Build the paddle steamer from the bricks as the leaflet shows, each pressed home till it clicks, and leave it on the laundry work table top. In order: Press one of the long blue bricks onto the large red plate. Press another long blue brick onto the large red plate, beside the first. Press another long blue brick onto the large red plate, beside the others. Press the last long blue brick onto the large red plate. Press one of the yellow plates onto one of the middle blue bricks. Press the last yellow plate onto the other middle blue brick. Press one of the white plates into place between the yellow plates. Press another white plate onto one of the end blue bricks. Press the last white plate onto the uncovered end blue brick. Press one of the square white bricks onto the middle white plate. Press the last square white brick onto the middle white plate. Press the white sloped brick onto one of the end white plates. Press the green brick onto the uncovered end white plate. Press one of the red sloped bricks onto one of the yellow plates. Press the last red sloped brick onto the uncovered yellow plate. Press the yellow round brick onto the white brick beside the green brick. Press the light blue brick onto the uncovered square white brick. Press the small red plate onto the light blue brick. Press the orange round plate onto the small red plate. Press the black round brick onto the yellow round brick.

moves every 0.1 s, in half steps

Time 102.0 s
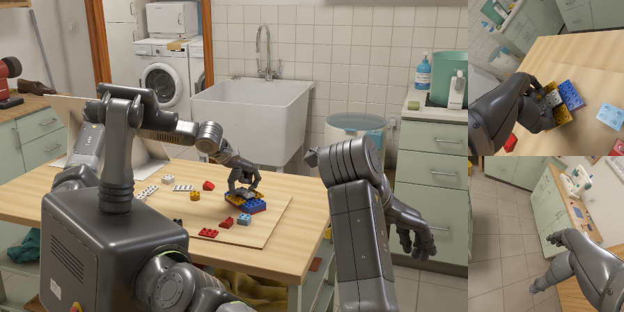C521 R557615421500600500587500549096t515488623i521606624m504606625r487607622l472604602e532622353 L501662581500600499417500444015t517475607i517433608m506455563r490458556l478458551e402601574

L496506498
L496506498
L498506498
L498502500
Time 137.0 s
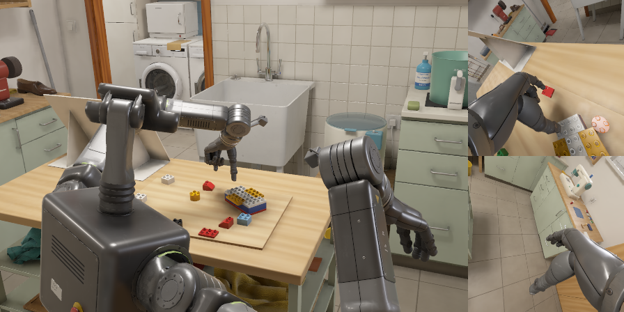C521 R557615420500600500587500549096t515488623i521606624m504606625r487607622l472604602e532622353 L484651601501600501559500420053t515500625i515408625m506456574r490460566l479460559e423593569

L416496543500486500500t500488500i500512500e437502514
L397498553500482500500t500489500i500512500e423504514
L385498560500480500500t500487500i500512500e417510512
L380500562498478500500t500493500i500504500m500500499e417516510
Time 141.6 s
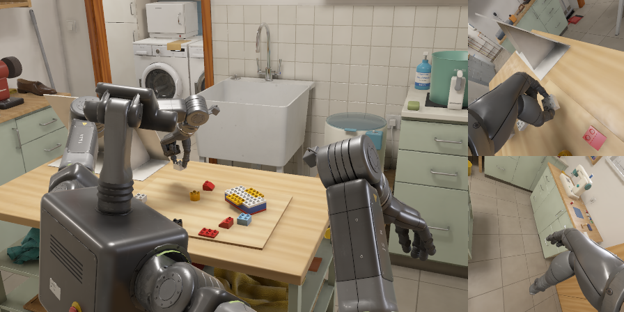C521 R556615421500600500587500549096t515488623i521606624m504606625r487607622l472604602e532621352 L452649615500600500576500434014t515473624i515432625m507455563r490459556l478459551e395597573

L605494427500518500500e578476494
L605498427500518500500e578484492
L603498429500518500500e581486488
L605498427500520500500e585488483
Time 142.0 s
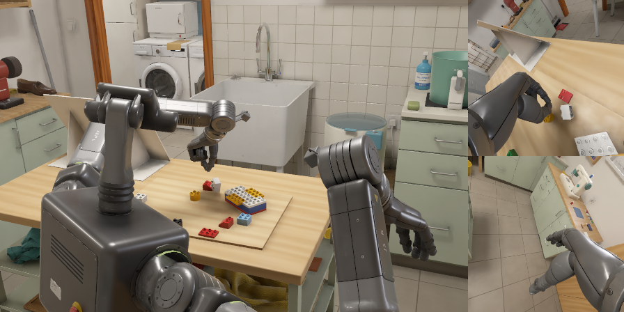C521 R556615421500600500587500549096t515488623i521606624m504606625r487607622l472604602e532622353 L475649600499600501566501425000t515459620i517448621m507455562r490457556l478459551e412593571

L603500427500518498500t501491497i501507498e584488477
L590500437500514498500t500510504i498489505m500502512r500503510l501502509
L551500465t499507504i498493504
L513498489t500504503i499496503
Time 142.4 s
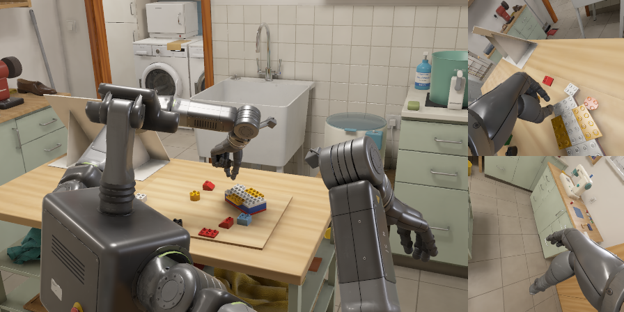C521 R557615420500600500587500549096t515488623i521606624m504606625r487607622l472604602e532622353 L491649589499600501560501420001t515465624i516441625m507457573r490460565l479461559e428592567

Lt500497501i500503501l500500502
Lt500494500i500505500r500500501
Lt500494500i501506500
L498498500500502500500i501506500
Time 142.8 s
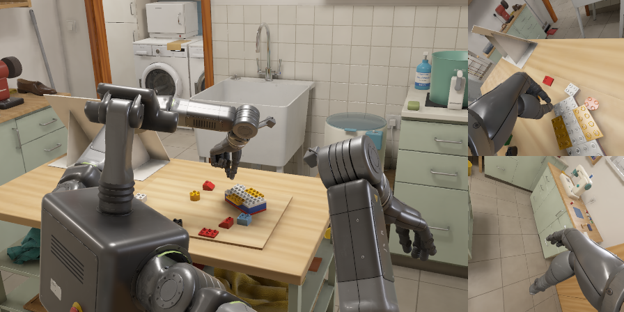C521 R556615421500600500587500549096t515488623i521606624m504606625r487607622l472604602e532622353 L491649589500600501560501420000t515460625i516445626m507457574r490460566l479461560e428592567

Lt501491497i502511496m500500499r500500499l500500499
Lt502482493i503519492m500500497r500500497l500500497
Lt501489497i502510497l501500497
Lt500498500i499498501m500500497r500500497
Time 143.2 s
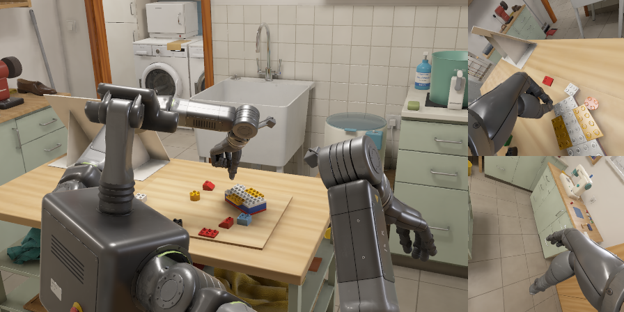C521 R557615421500600500587500549096t515488623i521606624m504606625r487607622l472604602e532622353 L491649589500600501559501419000t515460625i519451625m507457572r490460563l479461557e428592567

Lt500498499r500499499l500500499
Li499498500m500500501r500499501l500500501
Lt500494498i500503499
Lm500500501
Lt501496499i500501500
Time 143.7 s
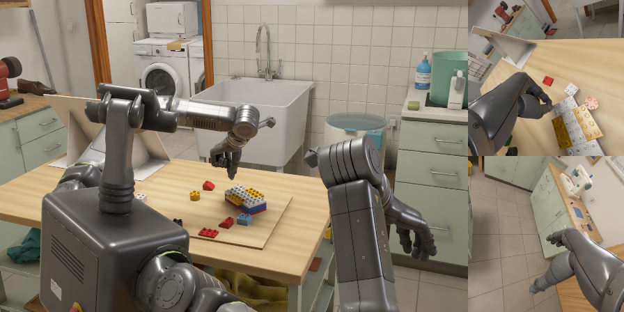C521 R557615421500600500587500549096t515488623i521606624m504606625r487607622l472604602e532622353 L491649589500600501559501419000t514460625i517450625m507457572r490459564l479461558e428592567

Lt501496499i500500499m500500501
Lt501494498i501503499m500499500
L498498502m500500499r500500499l500500499
L503498514500494500500t501501499i500499500m500500499r500501500l500500499
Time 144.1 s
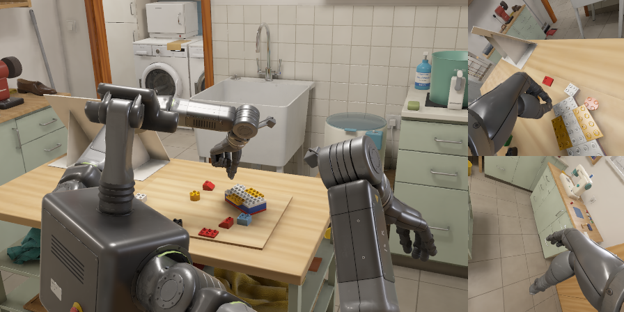C521 R557615420500600500587500549096t515488623i521606624m504606625r487607622l472604602e532622353 L491649590500600501559501420000t514459624i518448626m507457571r490459563l479461557e428592567

L511500527500486500500t500514501i498487501m500500501r500500501l500500501
L516502541500474500500t500522500i498477500m500500503r500500502
L519502548500466498500t500520500r500500502l500500502
L519516546500464498500i499488499
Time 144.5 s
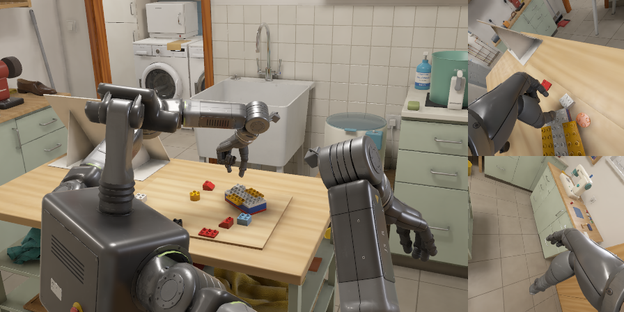C521 R557615421500600500587500549096t515488623i521606624m504606625r487607622l472604602e532622353 L495650599500600500575500433023t515480624i516426626m507457574r490460565l479461559e436595565

L514530539500464500500t500504500i499496500
L506540523500472500500i499499500
L501540510500484498500
L498530502502492498500
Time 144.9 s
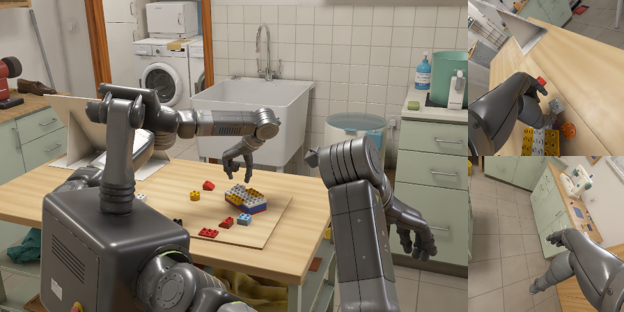C521 R557615421500600500587500549096t515488623i521606624m504606625r487607622l472604602e532622353 L497659603500600500585500447026t515482624i515424626m507457574r490460566l479461559e444603564

L496518500t500499500i500501500
L498508500500500500500
L498502500
hold
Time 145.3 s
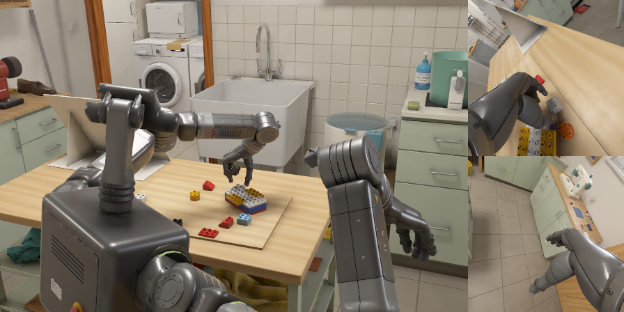C521 R557615420500600500587500549096t515488623i521606624m504606625r487607622l472604602e532622353 L497660603500600500585500448025t515481624i515425626m507457574r490460566l479461559e444604564

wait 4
L496498500
L494498503
hold
hold
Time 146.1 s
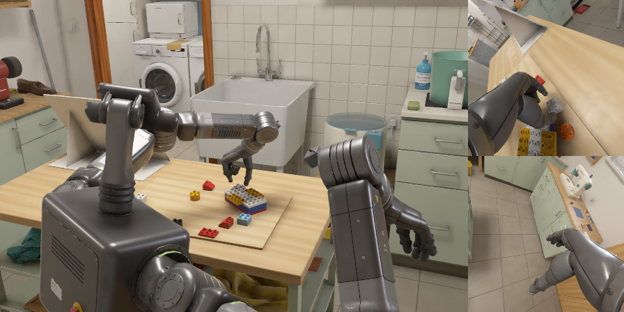C521 R557615421500600500587500549096t515488623i521606624m504606625r487607622l472604602e532622353 L497660603500600500585500448025t515481624i515425626m507457574r490460566l479461559e444604564

hold
L498510498500502500500e502498498
L500522498
L500522498
